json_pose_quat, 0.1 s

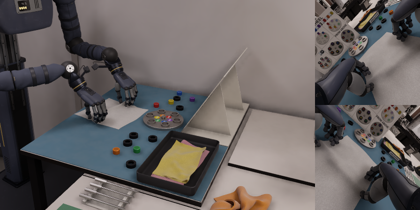R 445 21 14, 0 0 -100, 97 24 0, 36, tips 14 17 124, 21 67 125, 4 69 125, -12 63 121, -28 65 109. L 439 207 14, 1 0 -100, -99 14 -1, 27, tips 15 -25 124, 21 -65 125, 4 -69 125, -12 -62 122, -28 -64 109. Base. Camera 1391 -921 670, -51 75 -41, 82 57 2
{"right": {"position": [0.445, 0.021, 0.014], "rotation": [0.001, -0.617, -0.787, 0.001], "gripper": 0.036, "thumb": [0.014, 0.017, 0.124], "index": [0.021, 0.067, 0.125], "middle": [0.004, 0.069, 0.125], "ring": [-0.012, 0.063, 0.121], "little": [-0.028, 0.065, 0.109]}, "left": {"position": [0.439, 0.207, 0.014], "rotation": [0.003, -0.656, 0.755, -0.004], "gripper": 0.027, "thumb": [0.015, -0.025, 0.124], "index": [0.021, -0.065, 0.125], "middle": [0.004, -0.069, 0.125], "ring": [-0.012, -0.062, 0.122], "little": [-0.028, -0.064, 0.109]}, "base": [0.000, 0.000, 0.000]}

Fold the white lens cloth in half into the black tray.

{"right": {"position": [0.446, 0.020, 0.010], "rotation": [-0.002, -0.617, -0.787, 0.002], "thumb": [0.015, 0.022, 0.124], "index": [0.021, 0.073, 0.126], "middle": [0.004, 0.073, 0.126], "ring": [-0.012, 0.071, 0.121], "little": [-0.027, 0.074, 0.109]}, "left": {"position": [0.439, 0.207, 0.011], "rotation": [0.001, -0.656, 0.755, -0.001], "index": [0.021, -0.064, 0.125], "ring": [-0.013, -0.062, 0.122], "little": [-0.028, -0.063, 0.109]}}
